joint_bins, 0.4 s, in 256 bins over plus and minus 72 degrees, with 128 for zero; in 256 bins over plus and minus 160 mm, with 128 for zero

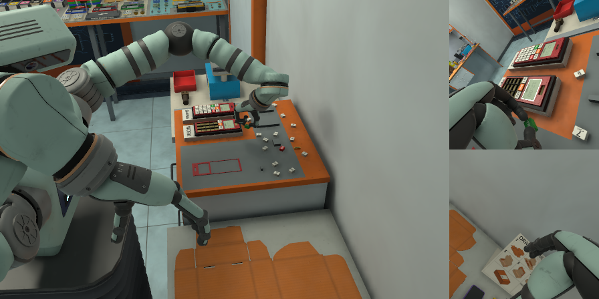R joints 27 116 28 102 149 -115 67, 364 -376 1307, 0 0 -100, 100 0 0, 81, tips 13 -10 103, 18 89 104, 3 90 105. L joints 108 54 -118 70 -109 127 -46, 513 339 975, 4 6 -100, 88 -48 1, 5, tips 14 -25 91, 15 -49 92, 6 -37 58. Torso joints 241. Base. Camera 447 -695 1666, 0 80 -60, 100 -2 -4

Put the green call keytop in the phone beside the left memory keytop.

128 128 128 128 128 128 128 255 128 128 128 128 128 128 128 128 128 119 153 139 137 143 130 173 0 128 128 128 128 128 128 128 128 128 128 128 128 128
